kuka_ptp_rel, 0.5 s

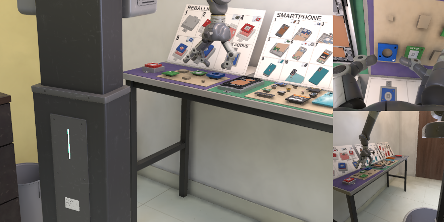R joints 2 65 -10 79 4 44 -110, 682 -98 55, -1 0 -100, 18 98 0, 53, tips 0 -39 162, 30 124 157, 0 37 164, -30 124 157. Torso joints 891. Base. Camera -1024 -674 438, 86 40 -31, 43 -90 2

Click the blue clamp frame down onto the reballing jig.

PTP_REL {A1 0.47, A2 1.03, A3 0.41, A4 -0.40, A5 0.32, A6 -1.18, A7 0.01}
GRIP(52.4)
